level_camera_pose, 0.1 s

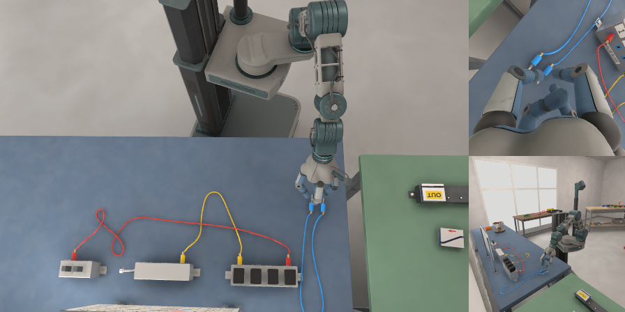R 196 1230 258, -4 87 -50, -100 0 8, 22, tips 0 -20 157, 26 0 157, 0 20 158, 24 0 99. Base. Camera 1292, -5 95 30, 100 5 0
R549808315496587450400500508022t500500500i500500500m500500500r500500500 B500500500

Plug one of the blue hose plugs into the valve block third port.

R549808314496587450400500507021r500500501
